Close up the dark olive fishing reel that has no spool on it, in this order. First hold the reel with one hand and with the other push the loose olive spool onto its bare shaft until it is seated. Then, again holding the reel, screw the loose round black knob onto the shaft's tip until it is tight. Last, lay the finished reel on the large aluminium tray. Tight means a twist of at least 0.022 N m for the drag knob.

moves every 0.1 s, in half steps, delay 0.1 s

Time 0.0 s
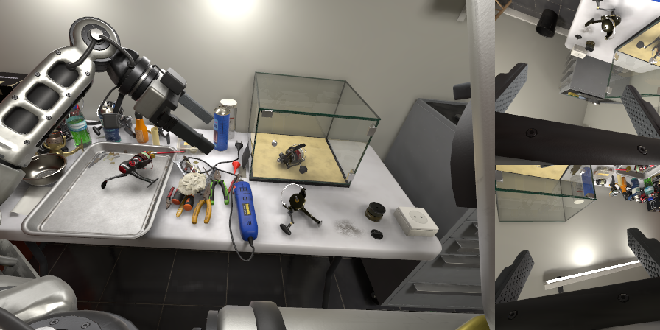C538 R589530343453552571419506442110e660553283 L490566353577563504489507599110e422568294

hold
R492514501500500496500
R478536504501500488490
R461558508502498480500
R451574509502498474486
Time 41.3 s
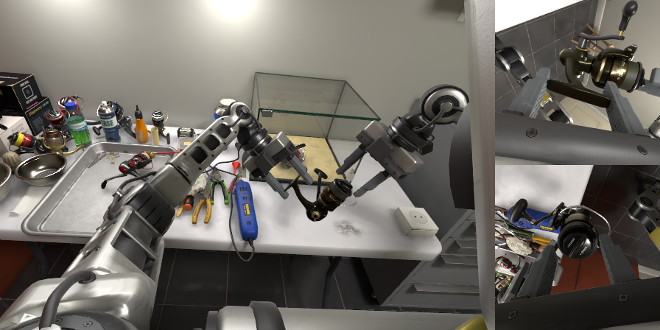C538 R564590351457590505553529420050e645549306 L542603358572559463559420487062e467585317

R500500500547400494500
R500502500547400494500e498506502
R498502500547402496500
R498502500547402496500
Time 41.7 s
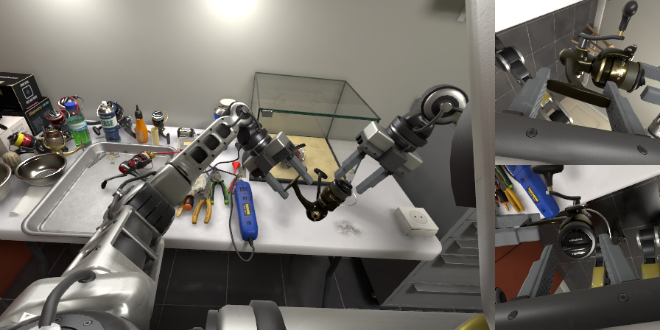C538 R564590352457590505590543491050e644551306 L542603358572559463559420487062e467585317

R500500500547402494500
R500500500543410496500
R500500498534426497500e500500500
R500500500522450498500
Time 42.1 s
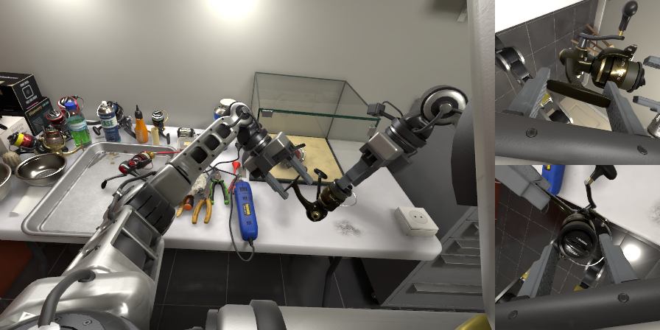C538 R564590351457590504568529568050e644553306 L542603358572559463559420487062e467585317

R500500500510478499500
hold
hold
R500500500500500500460
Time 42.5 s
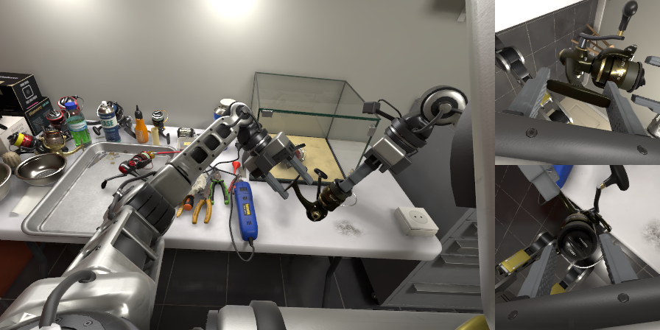C538 R564590351457590504561525575050e644553306 L542603358572559463559420487062e467585317

R500500500500500500460
R500500500500502500472
hold
R500500500498504500500
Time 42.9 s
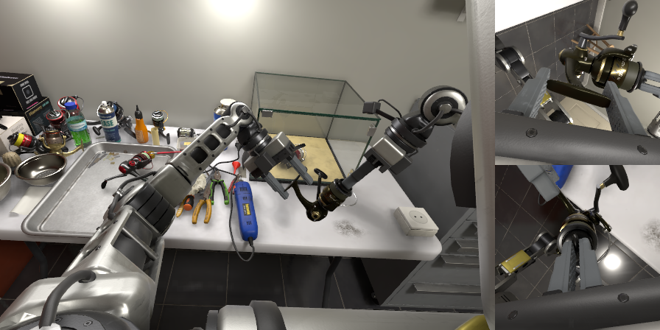C538 R564591351457590505561525575007e644553306 L542603358572559463559420487062e467585317

R500500500488524501500
R500500500478548502500
R500500500466572503500 L500498498500500498500
R500500500457588504500
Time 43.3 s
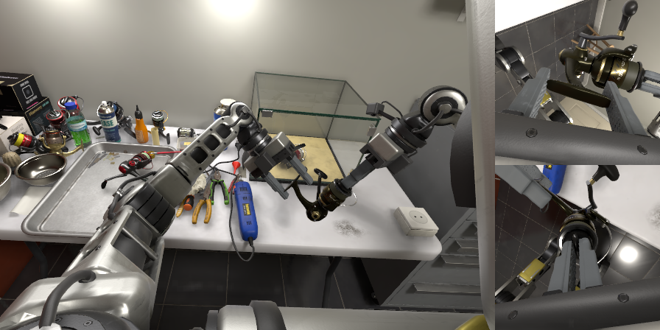C538 R564591351457590505577534554007e644553306 L542603358572559463559420487062e467585317

R500500500455596504500 L498498498500498498500
R500500500455598504500e502484500 L498498498502498498500
R500500500453596504500 L498498498502498498500
R500498500453596504500 L500498498500496498500
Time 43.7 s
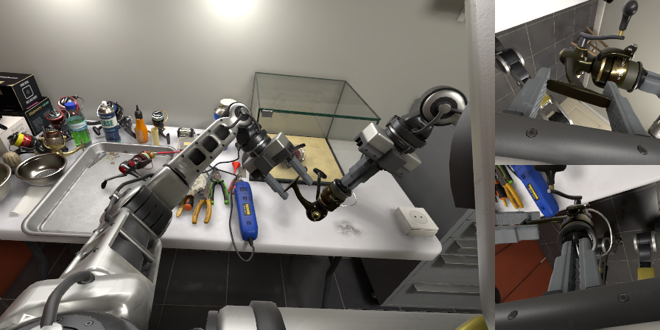C538 R564591352457590504585542467007e644551306 L541603358573559465559420488062e465586316

R502500500455596504500 L500498498502496498500
R500500500455596504500 L498498498502496498500
R500500500453598504500 L498498496502496498500
R500500500453598504500 L498498496502496498500
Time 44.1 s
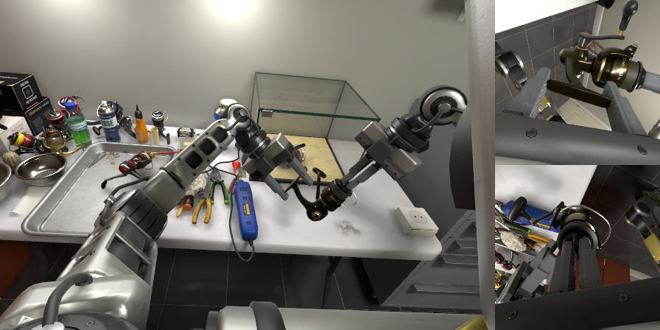C538 R564591352458590504535521409007e644550306 L541603357574560469559420488062e463587315

R500500500455596504500e502486498 L498498496502496498500e494506495
R500498500455596504500 L498498496502494498500
R500500500455598504500 L498498496502494498500
R500500500455598504500 L498498496502494498500
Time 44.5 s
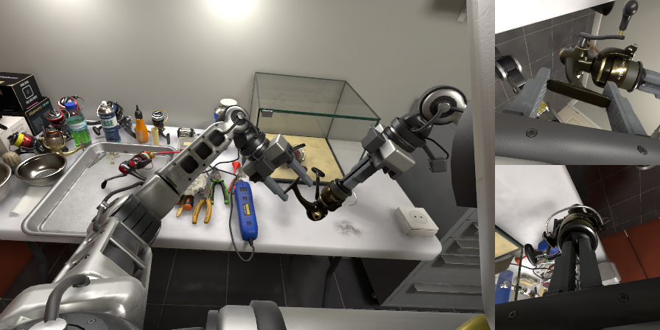C538 R564591352457590504464487408007e644547306 L541603356575560473560421490062e461589313

R500498500455596504500 L498498496502494498500
R500500498453596504500e500482498 L498498496502494498500
R500500500453596504500 L498498496502494498500
R500498500455598504500 L498496498504494498500
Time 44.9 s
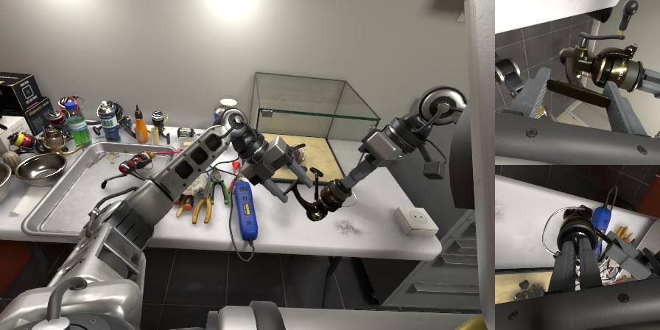C538 R564591352458590504418464455007e644545306 L541603355576560478560421491062e459590312

R500498500455598504500 L498498496504494498500
R500500498453596504500 L500500496502494498500
R500500500453596504500 L500498496502494498500
R500500500455596504500 L498498496502496498500
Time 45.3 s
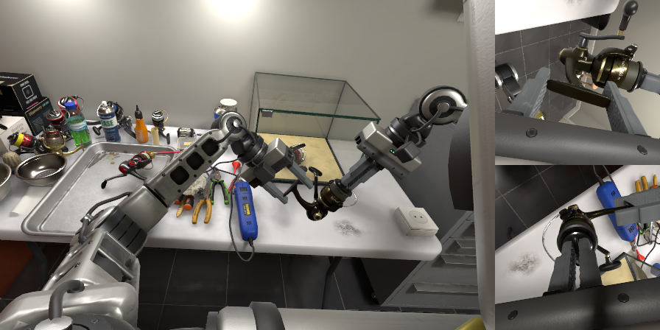C538 R564591352458590504419460544007e644543305 L541603355578561484560421492062e456592309

R500500500455596504500 L498498496502496498500
R500500500455598504500e500484498 L500498496502496498500
R500500500453598504500 L500498496502496498500
R500500500455594504500 L500498496502496498500
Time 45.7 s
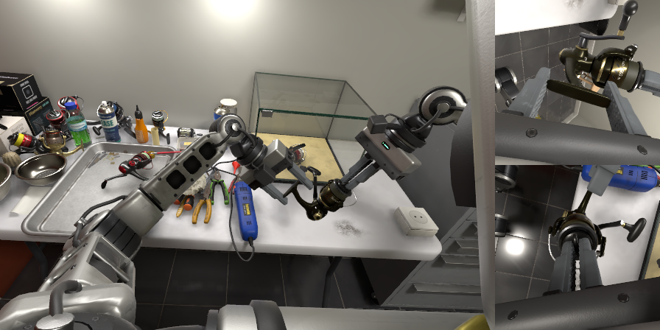C538 R564591352457590504475484595007e644540305 L541603354578561488560421493062e454593308

R500500500462584502500 L500498498502496498500
R500500500466572503500 L500498498502496498500
R500500500472560503500e498486498
R500500500476552502500 L500498498502498498500
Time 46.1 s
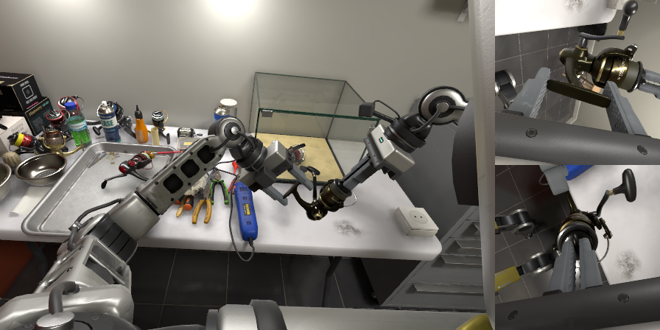C538 R564591352457590504530510595007e644537305 L541603354579561491561421493062e453593307

R498500498482540502500e494474497
R498500498484532502500e485434493 L498498498500498498500
R498498500488526501500e473412489 L500498498
R500498500490522499500e471424489
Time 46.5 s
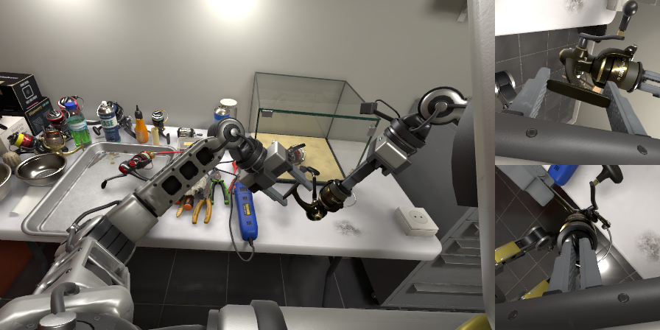C538 R563591351457590504553521582007e641525303 L540603353579561492561421494062e452594306

R502500500494514499500e481454492
R502500502498506500497 L502498500502500498500
hold
R502500502500502500500
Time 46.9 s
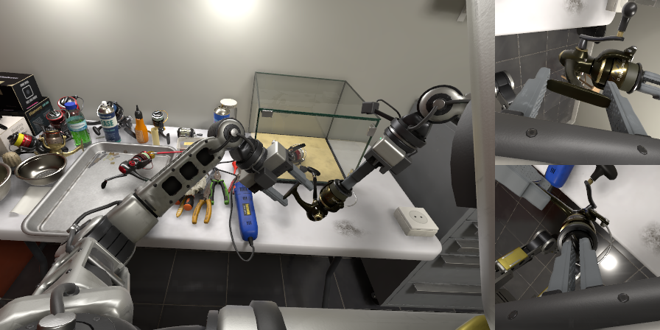C538 R564591351458590504558524578007e638519303 L541603353579561492561421494062e453594306

hold
hold
R500500502496510502500e486478497
R500500502492518501500e474460496
R500498504492522499500e472458495
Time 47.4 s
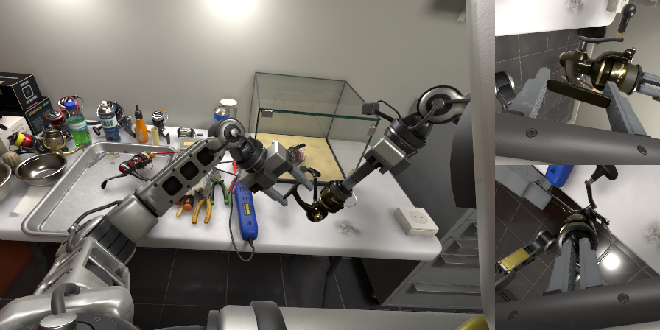C538 R563591351457590503561526574007e635515302 L540603354579561492561421495062e453594306

R501498506492522499500e474466496
R503500506496516502500
R503500506500510502507
R503500506500506500500
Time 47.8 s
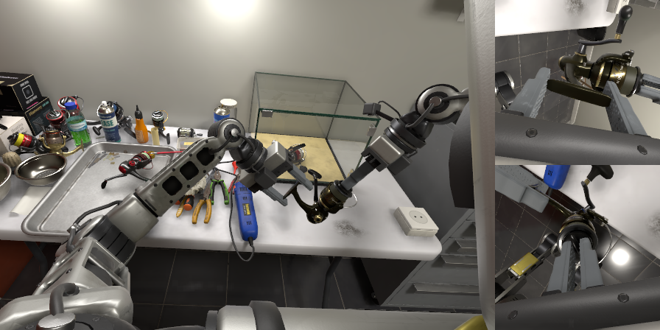C538 R564591351457590503567529568008e632511301 L541603354579561493561421495062e453594307

hold
R500500504
L498496496
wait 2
R502500504500504500517
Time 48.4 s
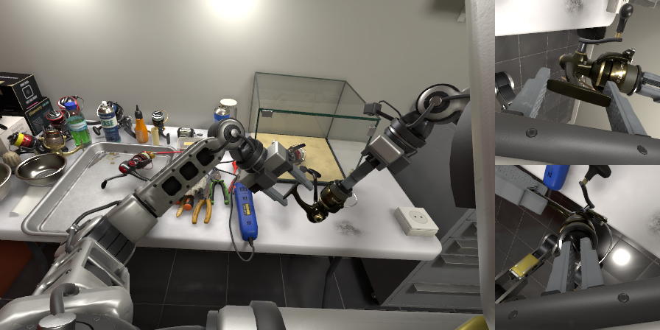C538 R564591351457590503568529568009e632511301 L541603354579561493561421495062e453594306

hold
hold
hold
R502496498
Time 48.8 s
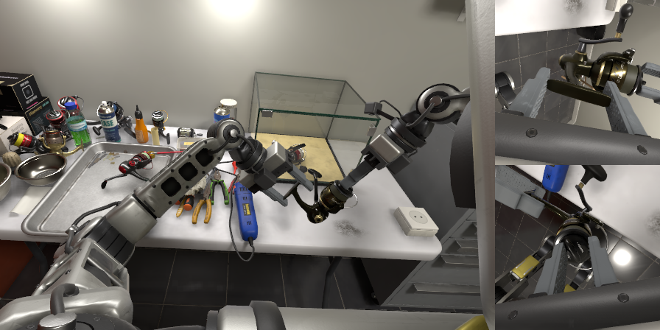C538 R564591352457590504569529566026e632511301 L540603353579561493560421493062e452594306

R512476497
R524454496
R541440490
R556436481 L498498500500498500500
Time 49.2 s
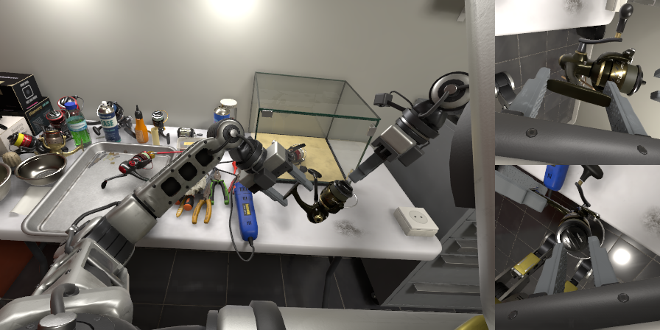C538 R568584351457590504569529566026e635510298 L540603353579561493560421493062e452594306

R569440472 L482496498500490502500
R573446469e558518439 L464494497497480506500
R563458472e555532453 L444494497495468510500
R546470480e539532470 L430492497493458511500
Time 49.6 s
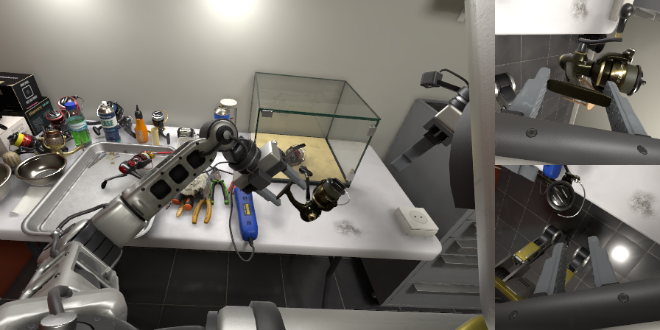C538 R584570344457590505569529566026e648512283 L533602353576565503565424504062e445593302

R523486490 L418490498491452513500
R506496499 L414490500489448515500
L411490502486446517500
R500500500 L413490504484444517500
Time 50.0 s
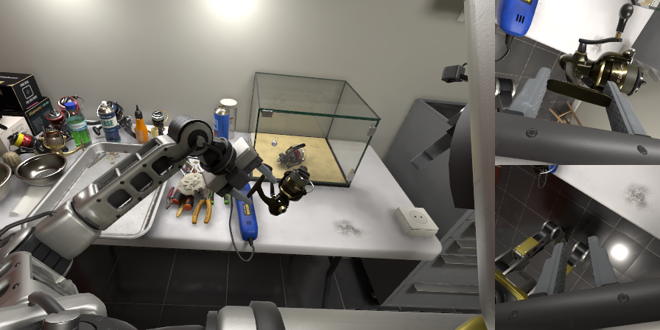C538 R587568343457590504569529566026e651515281 L514600353561575525566434536062e432588295

L413490508483444514500
L412490512481446512500
L412492514479446510500
L412492518477444508500
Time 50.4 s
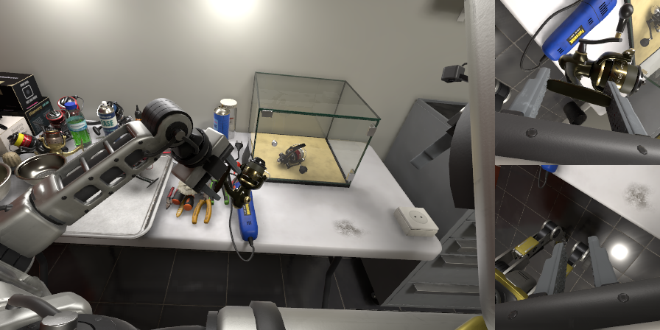C538 R587568343457590504569529566026e651515281 L495599355539586534550449570062e425581292

L412492520477444506500
L410492520479446506500
L410492522479446506500e497486506
L407494525477444506500
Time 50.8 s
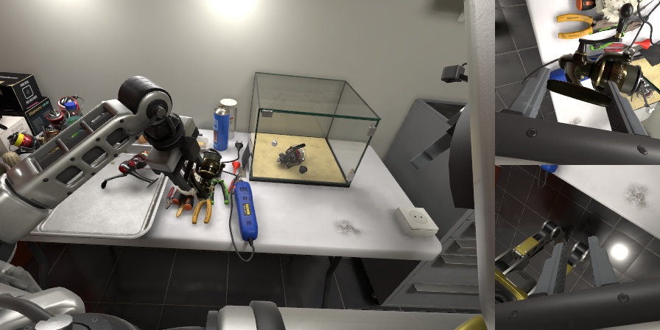C538 R587568343457590504569529566026e651515281 L475597360520593531516466593062e424577292

L405494527478444502500
L403496525478446500500
L401496527478446498500e495468510
L401496529480446496500e497466512
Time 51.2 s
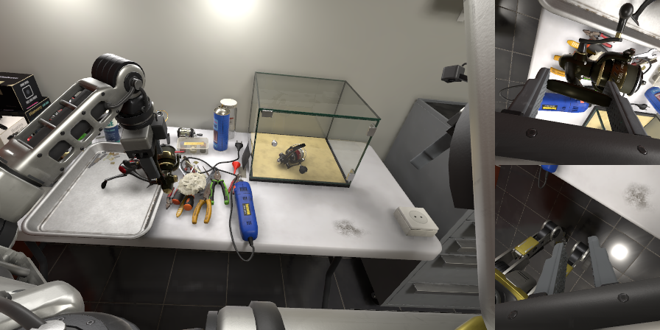C538 R587568343457590504569529566026e651515281 L456597365509598520481482596062e424574294

L397494526483446492500
L397498524483446490500
L399502523487446493500
L400506521492446495500
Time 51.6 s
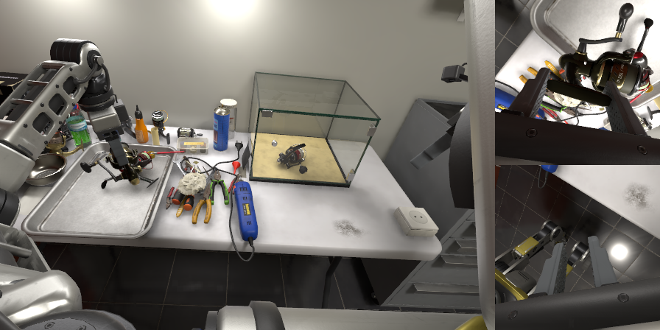C538 R587568343457590504569529566026e651515281 L431597372509599508438499578062e425566300

L400522519496444498500
L406540515500446500500
L427562509502466502500
L447574505502488502500
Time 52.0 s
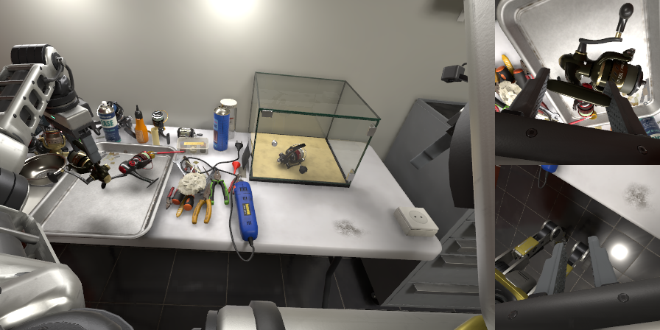C538 R587568343457590504569529566026e651515281 L411605375508599509414502551062e427564302

L470574501504498498500
L484566498510500497500
L491552493515500495500
L495542489519500492500
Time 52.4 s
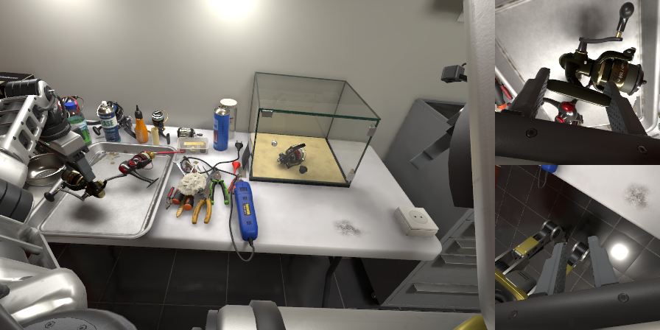C538 R587568343457590504569529566026e651515281 L406620375510598516413501550062e426570299

L495530489521500490500
L495518489521500490500
L497510490519500492500
L497508492517500494500
